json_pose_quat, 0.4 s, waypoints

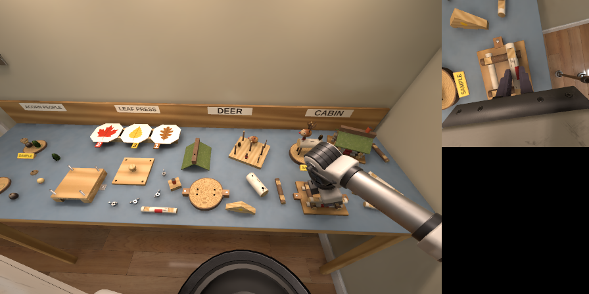R 622 -221 51, 12 -42 -90, -96 -26 0, 16. Base. Camera 247 23 600, 66 20 -73, 29 -96 0
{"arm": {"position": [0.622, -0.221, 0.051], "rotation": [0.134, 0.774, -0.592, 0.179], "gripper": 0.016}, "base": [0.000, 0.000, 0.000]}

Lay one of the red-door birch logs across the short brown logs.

{"arm": {"position": [0.622, -0.222, 0.040], "rotation": [0.133, 0.775, -0.592, 0.178], "gripper": 0.009}}
